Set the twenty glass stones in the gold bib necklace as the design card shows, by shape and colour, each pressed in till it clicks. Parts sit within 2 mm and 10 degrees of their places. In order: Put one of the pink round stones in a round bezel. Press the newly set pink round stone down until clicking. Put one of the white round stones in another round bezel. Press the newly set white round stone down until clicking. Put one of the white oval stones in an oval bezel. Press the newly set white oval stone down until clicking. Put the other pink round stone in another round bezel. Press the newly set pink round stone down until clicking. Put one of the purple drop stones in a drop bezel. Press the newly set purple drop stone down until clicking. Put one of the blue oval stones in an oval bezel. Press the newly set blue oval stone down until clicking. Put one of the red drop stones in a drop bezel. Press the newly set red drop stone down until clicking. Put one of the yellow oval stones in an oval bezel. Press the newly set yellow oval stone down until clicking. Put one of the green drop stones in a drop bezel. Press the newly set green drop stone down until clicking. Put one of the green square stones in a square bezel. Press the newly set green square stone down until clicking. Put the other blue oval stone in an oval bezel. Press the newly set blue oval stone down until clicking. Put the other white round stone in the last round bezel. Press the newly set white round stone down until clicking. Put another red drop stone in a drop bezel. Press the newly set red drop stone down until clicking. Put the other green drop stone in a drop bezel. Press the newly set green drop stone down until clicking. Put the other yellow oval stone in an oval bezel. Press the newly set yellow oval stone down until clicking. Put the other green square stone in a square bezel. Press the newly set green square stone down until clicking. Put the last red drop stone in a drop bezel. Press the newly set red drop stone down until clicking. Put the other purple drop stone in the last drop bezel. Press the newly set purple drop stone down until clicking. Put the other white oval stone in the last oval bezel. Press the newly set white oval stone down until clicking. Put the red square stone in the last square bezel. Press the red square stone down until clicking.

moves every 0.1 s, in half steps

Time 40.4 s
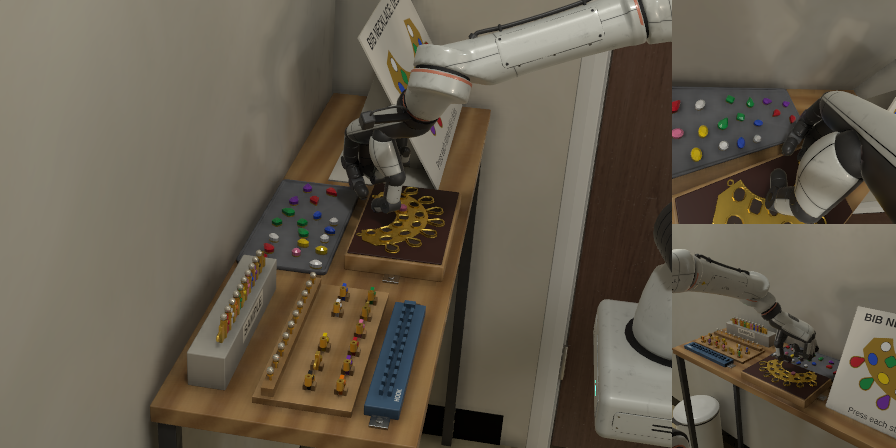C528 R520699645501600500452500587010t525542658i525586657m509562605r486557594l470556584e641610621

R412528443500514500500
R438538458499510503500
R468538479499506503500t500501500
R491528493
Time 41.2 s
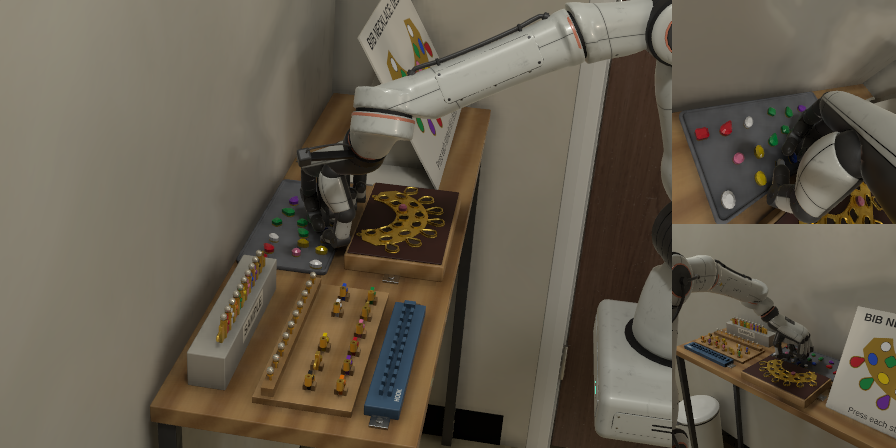C528 R505709635501600500459500591006t525547655i525586657m509562605r486557594l470556584e621613619

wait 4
R503498501
hold
hold
R503504501t500505500i501495500
R503510501
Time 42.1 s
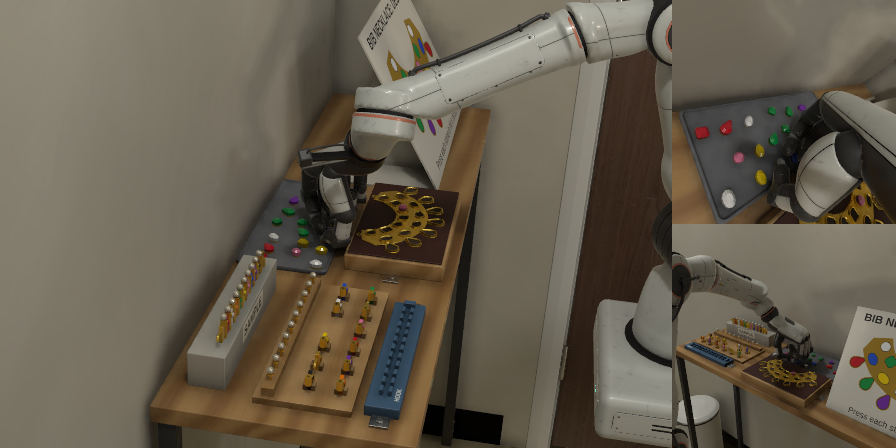C528 R506710635500600500459500591002t525549655i526584657m509562605r486557594l470556584e621613619

Ri500495500
Rt500503500i500495500
Rt500499499i500499499
Rt500501498i500498498m500500496r500501496l500500497
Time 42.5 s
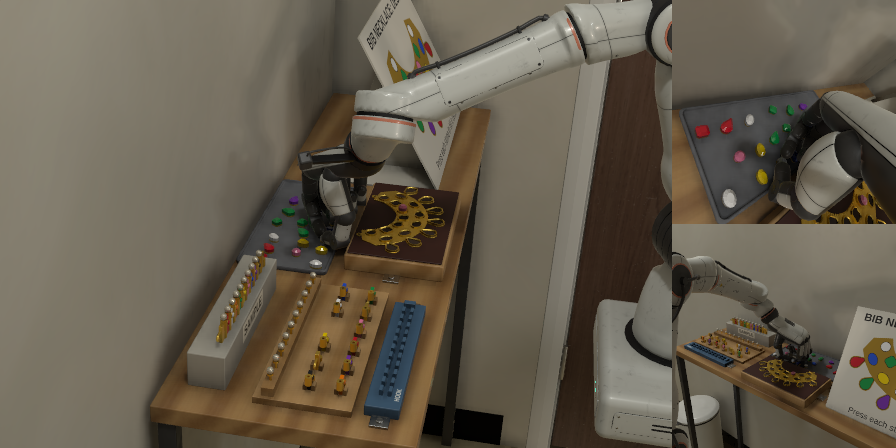C528 R506710635500600500459500591000t525551655i526581657m509562605r486557594l470556584e621613619

Rr500500496
Rt500503499i500497499m500500495r500500496l501500496
Rm500500495r500500496l501501496
Rr500500496
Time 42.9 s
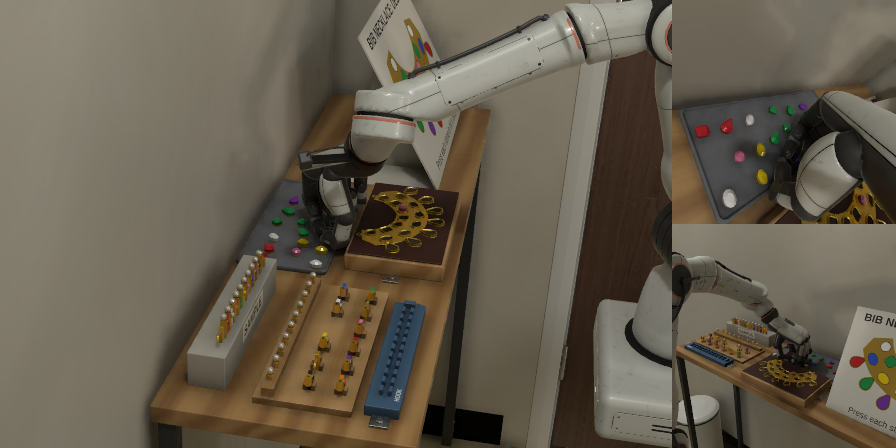C528 R506710635500600500459500591000t524551654i526580656m509562598r486557588l470556579e621613619

R503496501m500500496r500501496l500501497
R503482503m500500497l500501497
R507464506r500502498
R522438523
